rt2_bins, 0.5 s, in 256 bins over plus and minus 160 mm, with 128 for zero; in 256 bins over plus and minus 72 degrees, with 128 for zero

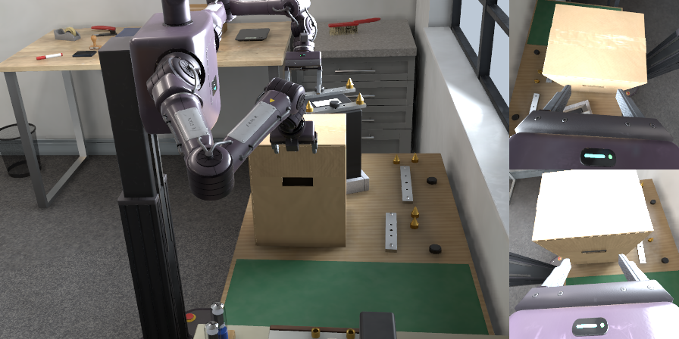R 348 -71 1064, 3 64 -77, 100 -5 0, 92. L 369 270 1106, -4 -57 -82, -100 6 0, 86. Base. Camera 395 -1616 1790, -9 89 -45, 100 7 -7

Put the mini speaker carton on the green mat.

0 128 127 128 128 128 127 181 128 128 104 128 128 128 180 128 128 128
